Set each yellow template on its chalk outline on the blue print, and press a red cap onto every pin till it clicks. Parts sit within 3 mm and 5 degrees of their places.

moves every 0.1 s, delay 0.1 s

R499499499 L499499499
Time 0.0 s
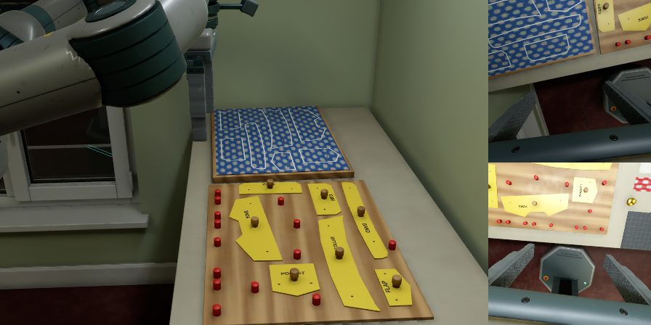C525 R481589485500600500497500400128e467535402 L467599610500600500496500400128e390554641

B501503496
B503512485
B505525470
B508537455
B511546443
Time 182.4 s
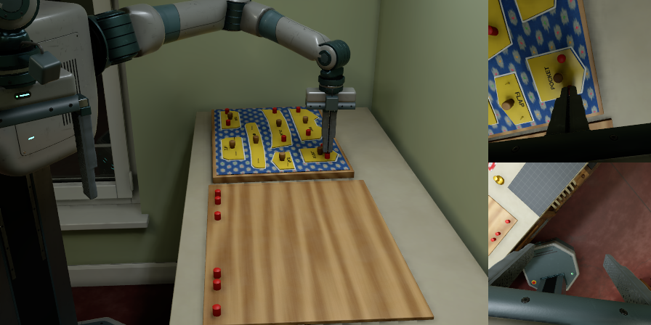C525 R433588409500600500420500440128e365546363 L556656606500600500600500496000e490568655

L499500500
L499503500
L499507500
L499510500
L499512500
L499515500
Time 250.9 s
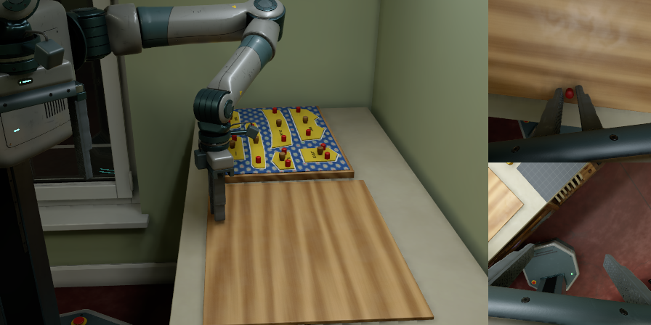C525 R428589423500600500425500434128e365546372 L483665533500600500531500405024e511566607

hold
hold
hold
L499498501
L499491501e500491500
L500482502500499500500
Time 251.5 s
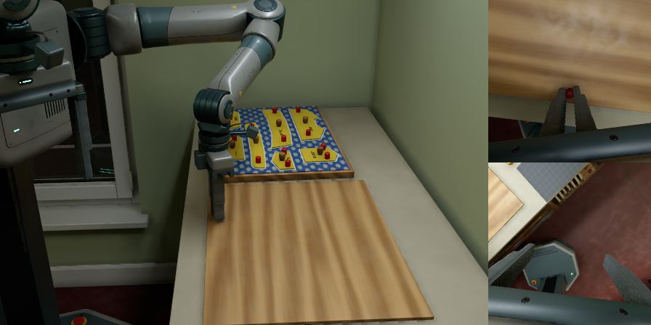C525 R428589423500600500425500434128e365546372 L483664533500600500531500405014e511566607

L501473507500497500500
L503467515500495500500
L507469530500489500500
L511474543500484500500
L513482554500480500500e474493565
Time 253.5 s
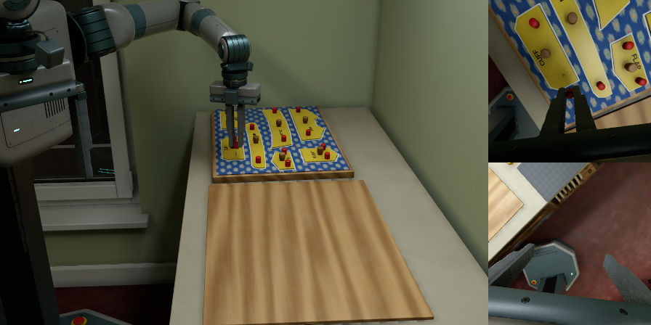C525 R428588423500600500425500434128e365546372 L493652609500600499597500474014e452572681

L498508515
hold
L499501502
hold
hold
hold
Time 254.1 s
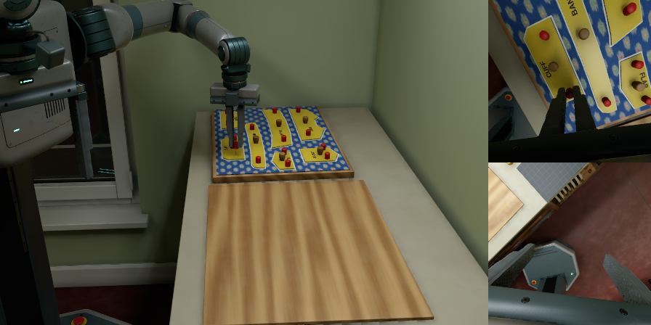C525 R428589423500600500425500434128e365546372 L493655614500600500598500479014e446574684

hold
L499499499
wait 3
L498502500
L498506500
L498509500
L499511500
L500511500
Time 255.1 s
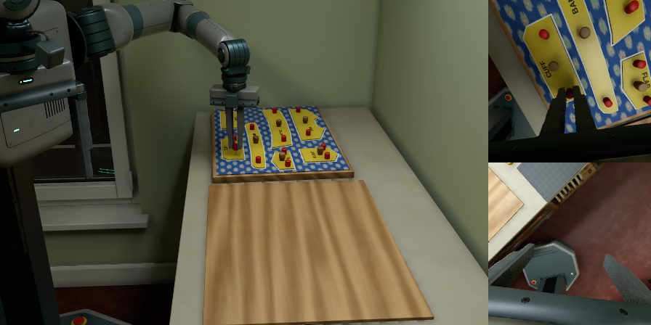C525 R428588423500600500425500434128e365546372 L493656614500600500598500479014e447574684

L499509500
L499506500
L499503500500500499510
L499501500500500500508
hold
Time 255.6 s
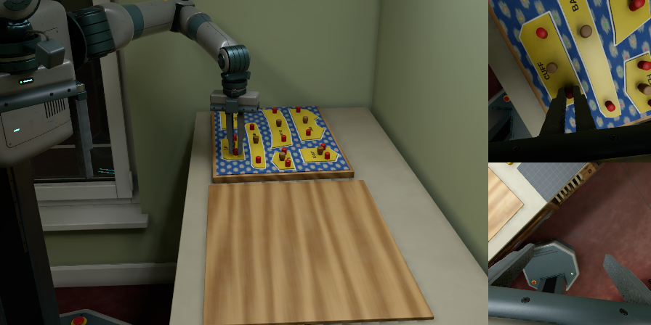C525 R428588423500600500425500434128e365546372 L493660614500600500598500479021e448574684

hold
L499498500
L499492500
L499486499e496504502
L499486499e498503501
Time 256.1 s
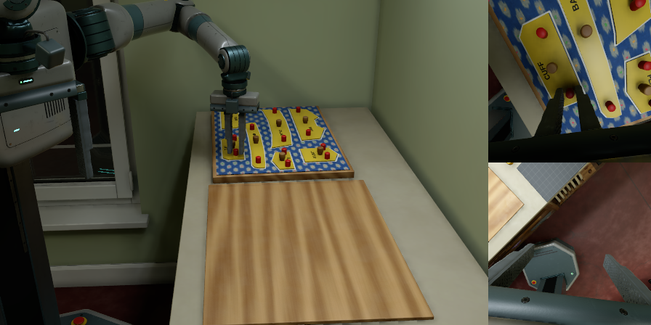C525 R428589423500600500425500434128e365546372 L493660614500600500598500479022e448574684

L499490499
L499495500
hold
hold
L499499500500500499478
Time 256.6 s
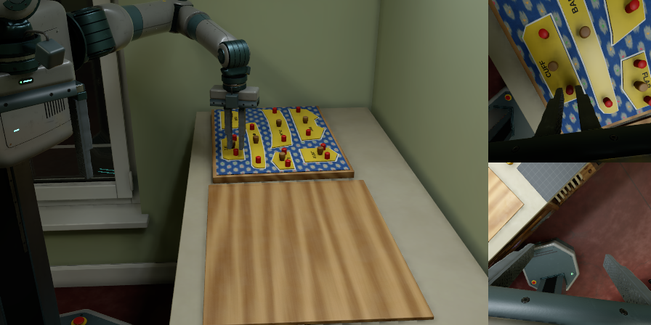C525 R428589423500600500425500434128e365546372 L493656614500600500598500479022e447574684

hold
hold
hold
hold
L499503500
L499507500
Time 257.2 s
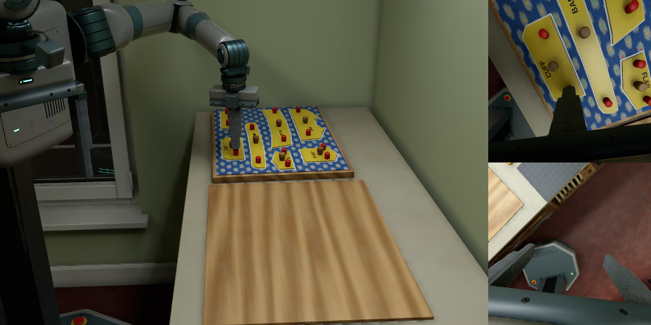C525 R428588423500600500425500434128e365546372 L493656614500600500598500479000e446575684

L499511500
L499512500
L499515500
L499517500
hold
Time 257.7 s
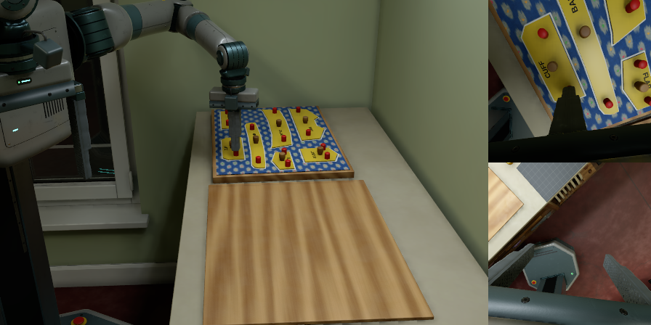C525 R428589423500600500425500434128e365546372 L493657614501600501598499479000e447574684

hold
hold
hold
L499510501
L499503501
L499491501
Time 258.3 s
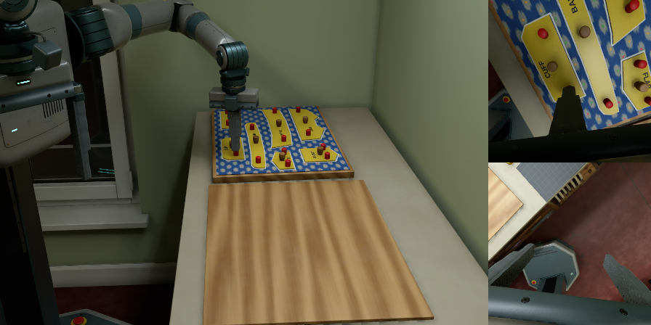C525 R428589423500600500425500434128e365546372 L493658614501600501598499479000e448574683

L498477500499500501540
L492462498499500500540
L485451495499500500540e490504503
L481451494500500500531
L482454494500500500500
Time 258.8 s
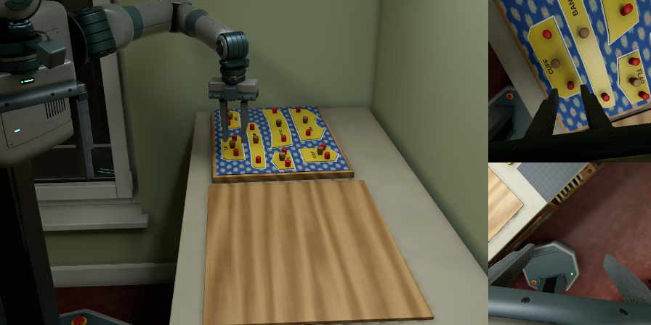C525 R428588423500600500425500434128e365546372 L491649613500600500598500479040e445575684

L485464495
L488473496
L492483498
hold
hold
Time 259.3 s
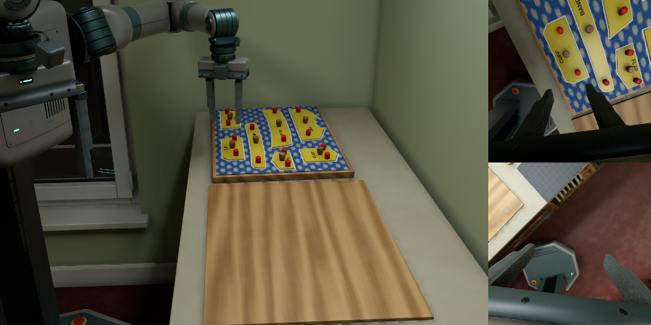C525 R428588423500600500425500434128e365546372 L486635612500600500598500479061e443575685

hold
hold
hold
hold
hold
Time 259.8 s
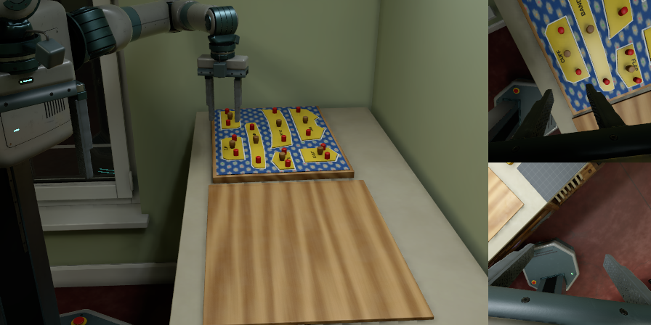C525 R428588423500600500425500434128e365546372 L486634612500600500598500479061e443575685

hold
hold
hold
hold
hold
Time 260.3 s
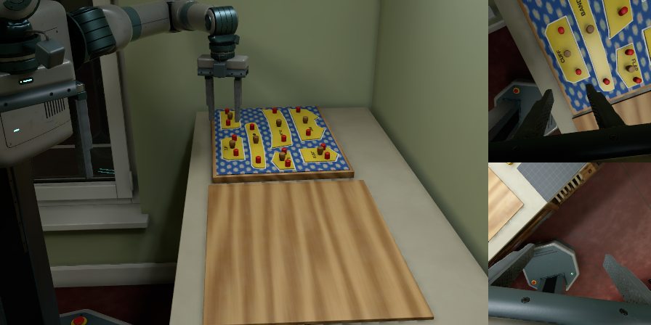C525 R428588423500600500425500434128e365546372 L486634612500600500598500479061e443575685

done
